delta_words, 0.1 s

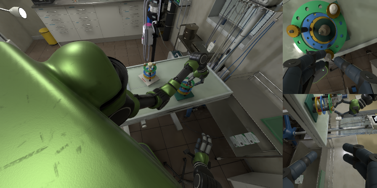R 340 615 104, 46 17 87, 8 -99 15, 49, tips 0 -34 145, 12 33 146, -12 33 146. L 404 622 504, -3 100 1, 97 3 -24, 15, tips 0 17 145, 12 -16 147, -12 -16 147. Base. Head 52 57. Camera 812, 0 84 55, 100 0 0

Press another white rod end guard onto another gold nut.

R right 0t500500500i500500500m500500500 L down 9 away 1 open 2t500501500i500499500m500499500 B500500500
